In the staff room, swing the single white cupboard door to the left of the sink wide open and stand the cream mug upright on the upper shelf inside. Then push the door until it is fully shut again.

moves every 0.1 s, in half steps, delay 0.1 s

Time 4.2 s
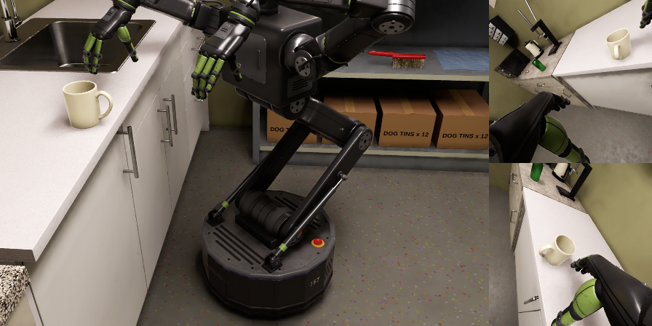C532 R415618561501600500423501436096t515488623i521606624m504606625r487607622l472604602e407590647 L483611512499600500576501564096t515512623i521394624m504394625r487393622l472396602e578574526

R507506502502494506500t500512501i500488501m500488500r500488500l500491505
R513512500503490509500t500513501i500487500m500488500r500489500
R517518500507486512500t500512500i500489500m500488500r500488500l501493503
R523524498508482516500t500512500i500488500m500488500r500488500l501491503
R529530498509478520500t500511500i500488500m500488500r500488500l500490502
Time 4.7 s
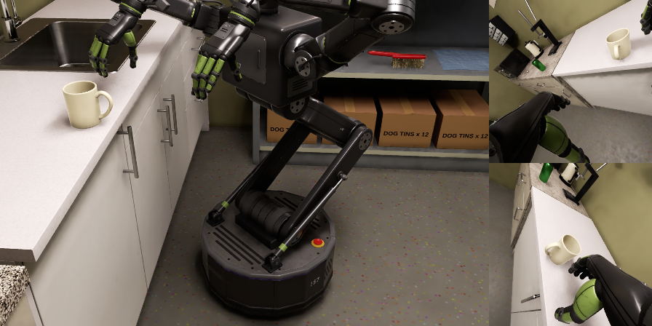C532 R419622560491599505430497428063t515508625i521585625m504586625r488586622l473591609e408590645 L483611512499600500576501564096t515512623i521394624m504394625r487393622l472396602e578574526

R533534497510476522500t500511500i500488500m500488500r500488500l500487501
R533536497513476523500t500510500i500495500m500490500r500490500l500489500
R533538497513476523500t500503500i500495500m500495500r500495500l500496500
R535542496511476524500t500502500m500497500r500497500l500497500
R535546496511476524500t500502500l500498500
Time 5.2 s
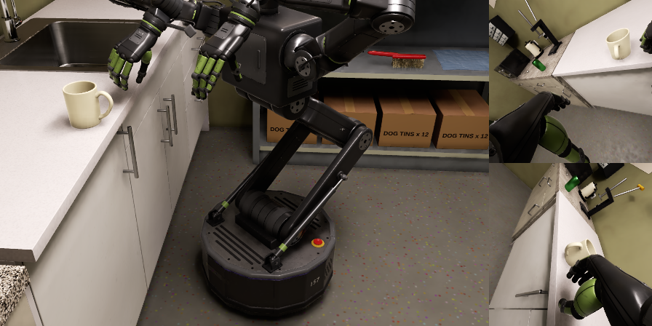C532 R427632559468594510450492414040t515519625i521573625m504573625r488574622l472577610e410590639 L483611512499600500576501564096t515512623i521394624m504394625r487393622l472396602e578574526

R535548496513476523500t501513498i500494499m500496499
R530554495513476523500t500505499i500497499m500499499
R524560496511476524500t500499500i500501500m500501500
R516568496511476524500
R508578497511476524500
